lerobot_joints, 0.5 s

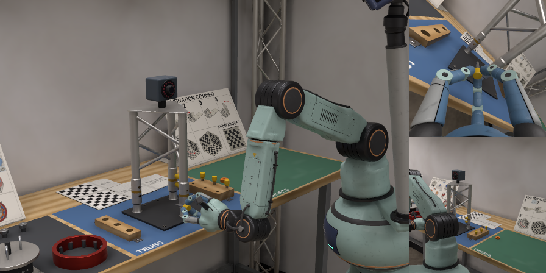R joints -35 51 109 -97 90 -118, 505 88 79, 67 -74 -6, -70 -67 25, 12, tips 0 -14 146, 12 6 146, -12 7 146. Torso joints 270. Base. Camera 487 1641 698, -2 -97 -25, -100 2 -1
{"j1.pos": -35.5, "j2.pos": 51.3, "j3.pos": 108.9, "j4.pos": -97.4, "j5.pos": 89.7, "j6.pos": -117.8, "grip.pos": 8, "thumb_x.pos": 0.0, "thumb_y.pos": -14.2, "thumb_z.pos": 145.6, "index_x.pos": 11.8, "index_y.pos": 6.4, "index_z.pos": 145.7, "middle_x.pos": -12.3, "middle_y.pos": 6.6, "middle_z.pos": 146.0, "t1.pos": 270.5, "forward.pos": 0.0, "left.pos": 0.0, "turn_left.pos": 0.0}

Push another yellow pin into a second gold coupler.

{"j1.pos": -26.8, "j2.pos": 55.8, "j3.pos": 102.9, "j4.pos": -108.5, "j5.pos": 89.4, "j6.pos": -124.3, "grip.pos": 0, "thumb_x.pos": 0.0, "thumb_y.pos": -1.6, "thumb_z.pos": 139.1, "index_x.pos": -4.7, "index_y.pos": -2.1, "index_z.pos": 136.2, "middle_x.pos": 5.2, "middle_y.pos": -3.3, "middle_z.pos": 134.7, "t1.pos": 270.5, "forward.pos": 0.0, "left.pos": 0.0, "turn_left.pos": 0.0}
